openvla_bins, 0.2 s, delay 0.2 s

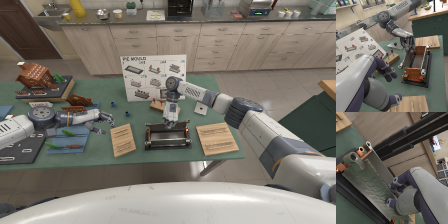R 1 67 707, -32 62 72, 13 78 -61, 0, tips 15 40 124, 24 54 125, 6 53 125, -10 43 55, -22 42 50. L -279 75 590, 45 60 66, -71 69 -13, 33, tips 15 -23 124, 24 -71 125, 6 -71 125, -10 -40 66, -21 -39 60. Base. Head -3 55. Camera 725, 0 -57 -82

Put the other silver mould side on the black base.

126 130 130 128 128 128 0 128 128 128 128 128 128 128 128 128 128 128 128 128 128 128 128 128 128 128 128 128 88 128 128 128 128 128 128 128 128 128 128 128 128 128 128 128 128 128 128 128 128
